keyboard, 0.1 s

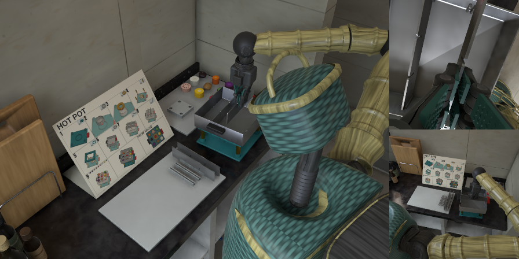R 167 905 1172, 1 100 0, 83 -1 -56, 3. Base. Camera 1121, 0 67 74, 100 1 0

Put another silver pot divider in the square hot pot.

> f3 w1 i1 q1 x3
